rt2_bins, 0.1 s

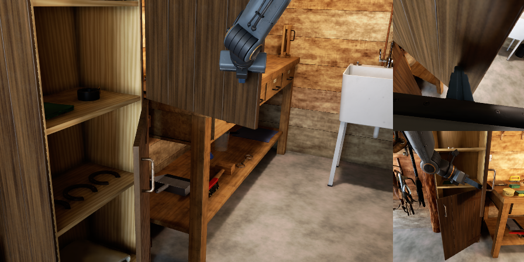R 653 197 1076, 77 -39 -50, -46 -89 -1, 0. Camera -436 739 1306, 89 -32 -32, -33 -94 3

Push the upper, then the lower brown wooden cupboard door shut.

0 136 114 128 128 128 128 254
